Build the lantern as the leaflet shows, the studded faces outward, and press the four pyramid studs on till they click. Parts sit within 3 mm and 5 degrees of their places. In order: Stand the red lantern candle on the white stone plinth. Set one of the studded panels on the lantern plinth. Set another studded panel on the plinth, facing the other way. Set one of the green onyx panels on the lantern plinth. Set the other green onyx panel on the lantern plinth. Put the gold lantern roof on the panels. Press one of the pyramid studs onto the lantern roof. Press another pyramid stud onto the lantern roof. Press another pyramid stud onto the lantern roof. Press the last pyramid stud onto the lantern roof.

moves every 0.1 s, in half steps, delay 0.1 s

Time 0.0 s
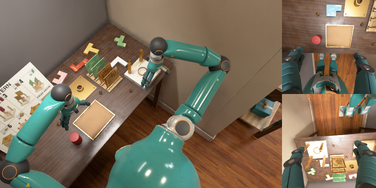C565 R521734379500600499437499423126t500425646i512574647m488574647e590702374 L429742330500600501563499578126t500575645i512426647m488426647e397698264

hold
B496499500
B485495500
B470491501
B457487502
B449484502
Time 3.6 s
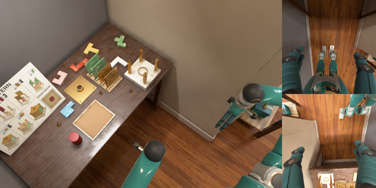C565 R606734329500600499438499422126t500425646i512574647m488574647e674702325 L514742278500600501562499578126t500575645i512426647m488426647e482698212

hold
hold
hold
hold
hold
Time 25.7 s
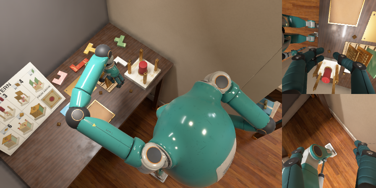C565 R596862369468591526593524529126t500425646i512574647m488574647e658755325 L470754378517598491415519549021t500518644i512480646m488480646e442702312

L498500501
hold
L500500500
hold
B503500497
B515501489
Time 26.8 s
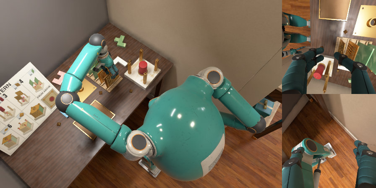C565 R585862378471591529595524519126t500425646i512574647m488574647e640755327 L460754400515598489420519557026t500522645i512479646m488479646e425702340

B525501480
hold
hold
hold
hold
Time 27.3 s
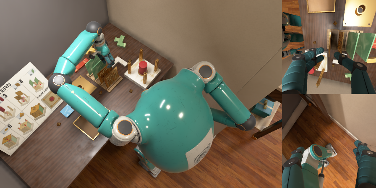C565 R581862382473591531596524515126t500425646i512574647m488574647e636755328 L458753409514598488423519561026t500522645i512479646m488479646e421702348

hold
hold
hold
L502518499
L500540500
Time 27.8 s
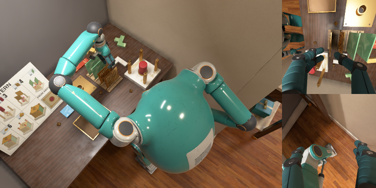C565 R581862382473591531596524515126t500425646i512574647m488574647e636755328 L458754410514598489423518561026t500522645i512479646m488479646e421703348

L499548498499498498500
L499540498
L499524498
hold
hold
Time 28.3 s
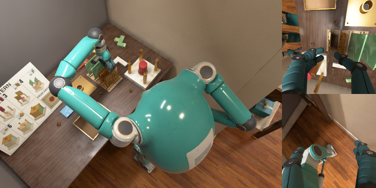C565 R581862382473591531596524515126t500425646i512574647m488574647e635755328 L458763409515598488423519560026t500522645i512479646m488479646e419707348

hold
hold
hold
L499500498
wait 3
L502516499t500496500i500505500m500505500
L506530498502500499500
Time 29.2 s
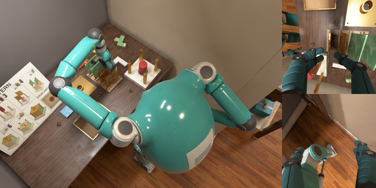C565 R581862382473591531596524515126t500425646i512574647m488574647e635755328 L458765409515598488423519560024t500521645i512480647m488480647e419708348

L506536498t500496500i500505500m500505500
L505534496t500498499i500502499m500502499
L505532496t500491497i500507498m500507498
L504528499t500498500i500502500m500502500
L502516499t500494498i500505499m500505499
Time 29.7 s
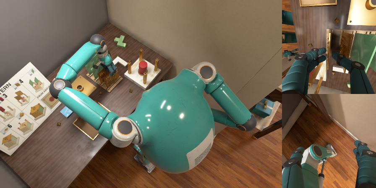C565 R581862382473591531596524515126t500425646i512574647m488574647e635755328 L459774408516598489423519560009t500513644i512487645m488487645e418713348

Lt500504502i500498501m500498501
Lt500503502
L500500500
Lt500498501i500503501m500503501
Lt500495500
Lt500494500i500505500m500505500
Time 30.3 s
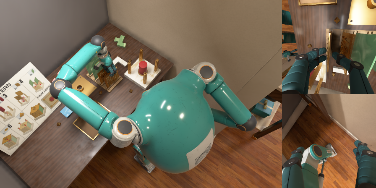C565 R581862382473591531596524515126t500425646i512574647m488574647e635755328 L459774408516598489423519560011t500515646i512487647m488487647e418713348

Lt500494500i500506500m500506500
Lt500495500i500506500m500506500
Li500506500m500505500
Lt500489495i500508496m500508496
Lt500478487i500516491m500516491
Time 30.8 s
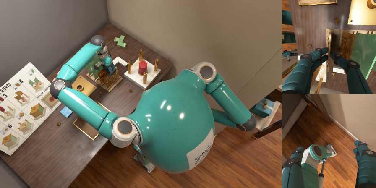C565 R581862382473591531596524515126t500425646i512574647m488574647e635755328 L459774408516598489423519560000t500510646i512492648m488492647e418713348

L500498500t500470480i500522487m500522487
L498478501t500472481
L497454503t500472482i500523488m500523488
L497428503i500523487
L501410504
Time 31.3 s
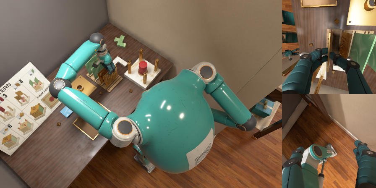C565 R581862382473591531596524515126t500425646i512574647m488574647e635755328 L459766409516598489423519560000t500507645i512493647m488493647e419709348

L507398502
L511400501
L509418501
L507444502
L504472501
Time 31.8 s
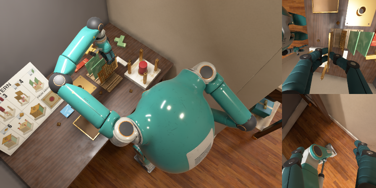C565 R581862382473591531596524515126t500425646i512574647m488574647e636755328 L461743409516598489423519560000t500507645i512493647m488493647e422698348

hold
hold
hold
L500474500
L507448502
L538436507501500502500
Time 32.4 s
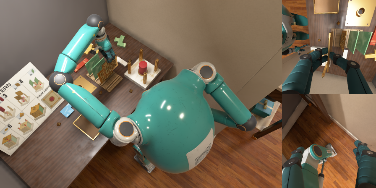C565 R581862382473591531596524515126t500425646i512574647m488574647e635755328 L461738409516598489423519560000t500507645i512493647m488493647e424695349

L575442510501500504500
L605454515504498505500
L619468517504498507500e566458542
L623476517504498507500
L626478519504498505500
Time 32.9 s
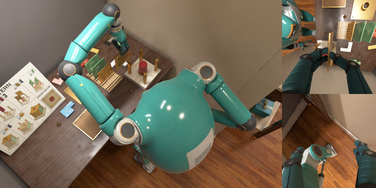C565 R581862382473591531596524515126t500425646i512574647m488574647e635755328 L485726413511599492421514560000t500507645i512493647m488493647e440684359

L626478519506500504500
L621484518506500504500
L607514514503498503500
L588548512503498503500
L549560508
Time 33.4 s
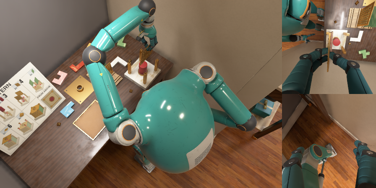C565 R581862382473591531596524515126t500425646i512574647m488574647e635755328 L517725417507600495420508560000t500507645i512493647m488493647e462681370

L515550501
L499530498
hold
L500498500
Lt500473484m500524487
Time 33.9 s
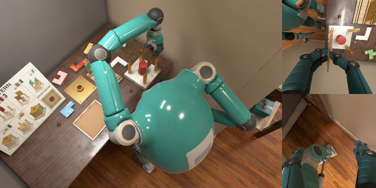C565 R581862382473591531596524515126t500425646i512574647m488574647e635755328 L521734417506600496420507560000t500507645i512493647m488493647e462683371

L500500500
L499508492502500499500
L501514485
L503518489
L501518496
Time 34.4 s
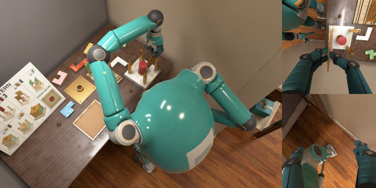C565 R581862382473591531596524515126t500425646i512574647m488574647e635755328 L522737416507600497420507560000t500507645i512493647m488493647e460684371

L500512500
hold
hold
hold
L500500500
L500502500
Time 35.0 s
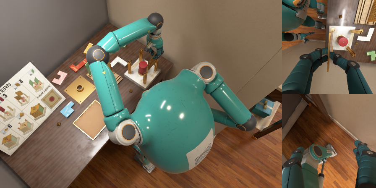C565 R581862382473591531596524515126t500425646i512574647m488574647e635755328 L522739415507600497420507560000t500507645i512493647m488493647e460685371

L499506498
L499506498
L500506500
L500506500
L500506500
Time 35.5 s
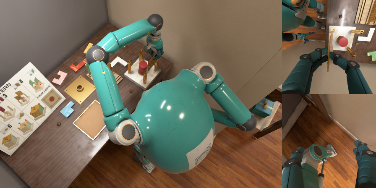C565 R581862382473591531596524515126t500425646i512574647m488574647e635755328 L522741415507600497420507560000t500507645i512493647m488493647e459686371

hold
hold
hold
L499516503499500496500
L496536506496500493500
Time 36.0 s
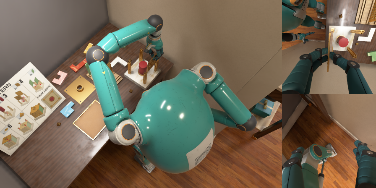C565 R581862382473591531596524515126t500425646i512574647m488574647e635755328 L522742415507600497420507560000t500507645i512493647m488493647e459687372

L494550506496500493500
L496556506496500495500
L497564505499500496500
L499568503
L501564502
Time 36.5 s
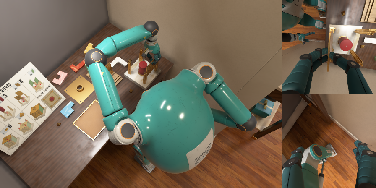C565 R581862382473591531596524515126t500425646i512574647m488574647e635755328 L520757417512599494421513559000t500507645i512493646m488493647e455696375

L503554501
L501538502
L501524502
L501512502
hold
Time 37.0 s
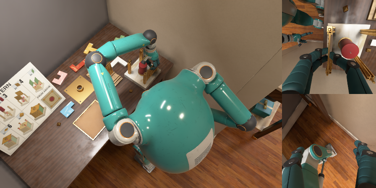C565 R581862382473591531596524515126t500425646i512574647m488574647e635755328 L520769417512599494421513559000t500507645i512493646m488493647e455701376

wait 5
L500500500t500483492i500515493m500515493
Lt500497499i500503499m500503499
Lt500501500i500499500m500499500
Lt500502500i500498500m500498500
Lt500503499i500497499m500497499
Lt500506499i500494499m500494499
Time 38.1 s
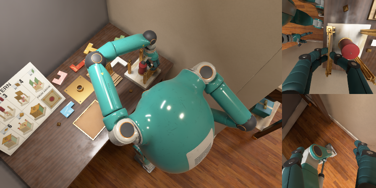C565 R581862382473591531596524515126t500425646i512574647m488574647e635755328 L520769417512599494421513559003t500511645i512490647m488490647e454701376

Lt500508500i500493500m500493500
Lt500505500i500495500m500495500
hold
Li500499500
L501492502
L503472501
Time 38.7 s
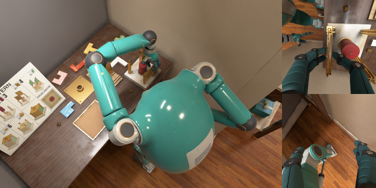C565 R581862382473591531596524515126t500425646i512574647m488574647e635755328 L520769417512599494421513559016t500517645i512484646m488484646e454701376

L494452500
L468438500
L439442501497500499500t500505500i500495500m500495500
L410466501
L392492503497500497500
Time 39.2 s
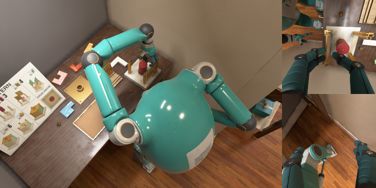C565 R581862382473591531596524515126t500425646i512574647m488574647e636755328 L511756417513599494421514559020t500519645i512482646m488482646e447696370

L385500503
L385502501497502499500
L385502501497502499500
L385506501497502499500
L387514502497500499500
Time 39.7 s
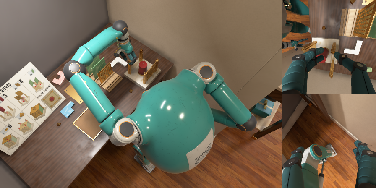C565 R581862382473591531596524515126t500425646i512574647m488574647e636755328 L480756418515599492421517560025t500522645i512479646m488479646e430700359

L389522502497500499500
L394528503
L408528502498502501500
L433524500
L456516501500500500500
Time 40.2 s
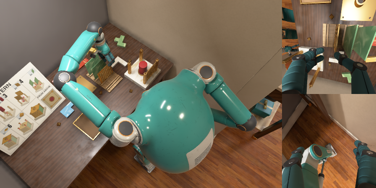C565 R581862382473591531596524515126t500425646i512574647m488574647e635755328 L452762418516598489422519560025t500522645i512479646m488479646e423707353

hold
L496502501
hold
hold
hold
L501514496t500499500i500502500m500502500
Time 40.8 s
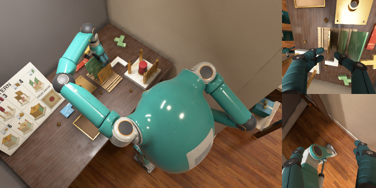C565 R581862382473591531596524515126t500425646i512574647m488574647e635755328 L448764418516598490422519560025t500522645i512479646m488479646e422707352

L501528489t500496500i500504500m500504500
L501534489i500504500m500504500
L504532492501502502500t500496500i500504500m500504500
L504532494i500502500m500502500
L504528494500500500500t500491497i500508498m500508498
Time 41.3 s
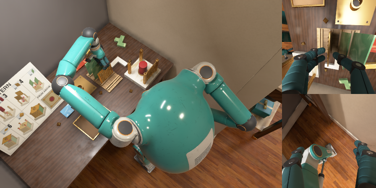C565 R581862382473591531596524515126t500425646i512574647m488574647e635755328 L449771416515598490423518561017t500518645i512483646m488484646e420711351

L501516497t500498500i500502500m500502500
L500504500t500492497i500506498m500506498
Lt500503502i500498501m500497501
hold
Lt500501502i500501501m500501501
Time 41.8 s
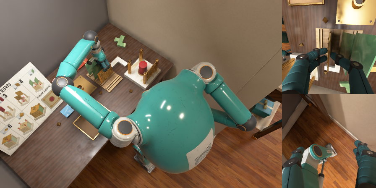C565 R581862382473591531596524515126t500425646i512574647m488574647e635755328 L449774416515598490422518560008t500512644i512488646m488488646e420712351

Lt500497501i500503501
Lt500496500i500504500m500504500
Lt500495500i500505500m500504500
Lt500495500i500505500m500504500
Lt500495500i500505500m500504500
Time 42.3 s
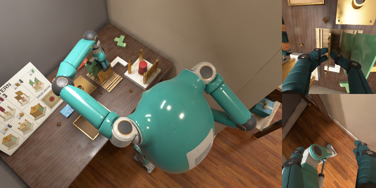C565 R581862382473591531596524515126t500425646i512574647m488574647e635755328 L449774416515598490422518560002t500510646i512491647m488490646e420712351

Lt500499500i500501500m500501500
Lt500489494i500509495m500508496
Lt500478487i500517491m500516492
Lt500471481i500523487m500522488
L500496500
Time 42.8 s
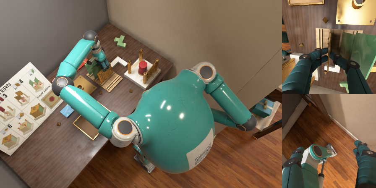C565 R581862382473591531596524515126t500425646i512574647m488574647e635755328 L449774416515598490422518560000t500507645i512492646m488492646e420712351

L498478501i500523488
L497454503t500473483
L497428505
L501410504
L506398504
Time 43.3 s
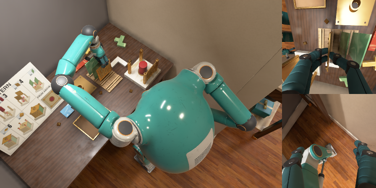C565 R581862382473591531596524515126t500425646i512574647m488574647e635755328 L449760416515598490422518560000t500507645i512492646m488492646e421705351

L509398503
L509418503
L507444502
L503472501
hold
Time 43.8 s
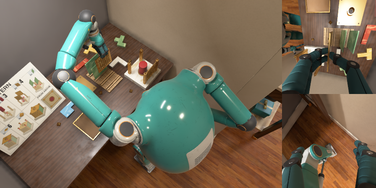C565 R581862382473591531596524515126t500425646i512574647m488574647e635755328 L451741417515598490422518560000t500507645i512492646m488492646e426697352

L500500500
hold
hold
hold
L506490500502512499500e505492503
L514478504504526499500e510484505
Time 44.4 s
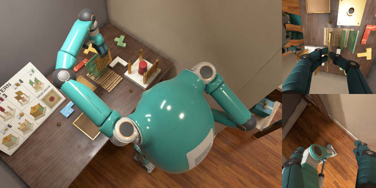C565 R581862382473591531596524515126t500425646i512574647m488574647e636755328 L451742417515598490423518561000t500507645i512492646m488492646e426696352

L521470508508542499500
L528472508510556499500
L532468509512564498500
L533472511512568498500
L533476511512568498500
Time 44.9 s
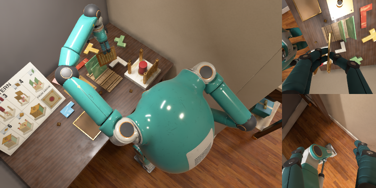C565 R581862382473591531596524515126t500425646i512574647m488574647e635755328 L458734419511599492460512591000t500507645i512492646m488492646e430693356

L533480511510566499500e522480510
L532482509510566499500e521474506
L532484509510566499500
L533484511509568501500
L531490511507568502500
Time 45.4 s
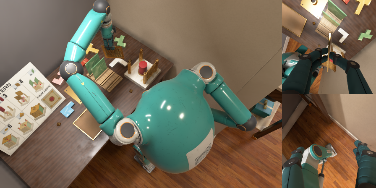C565 R581862382473591531596524515126t500425646i512574647m488574647e636755328 L467729422508600495522503597000t500507645i512492646m488492646e435690359

L533484511509566501500e521482508
L532486509509566501500e521480508
L532486509507568502500e521492512
L533488511505568503500e521498514
L533486511505568503500e526490515
